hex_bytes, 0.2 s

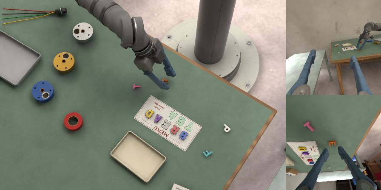R 20 1405 675, 41 89 -19, 43 0 90, 35. L 481 1236 815, -59 7 -80, -75 32 58, 124. Camera 2265, -4 91 40, 100 4 0

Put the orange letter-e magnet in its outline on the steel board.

828801850800800800B75800800800800800800000
